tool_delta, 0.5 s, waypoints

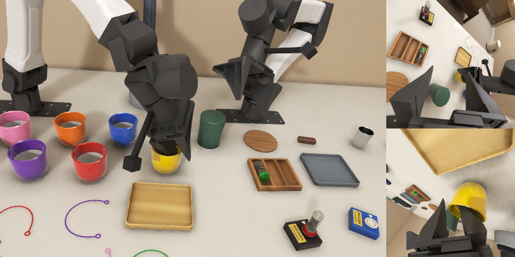R 27 409 457, 51 84 19, -85 45 28, 28. L 160 294 513, -24 68 -69, -84 -51 -21, 75. Camera 455, 7 59 81, 99 -13 0

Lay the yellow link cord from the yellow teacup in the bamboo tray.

R489483466531499489501 L500500500
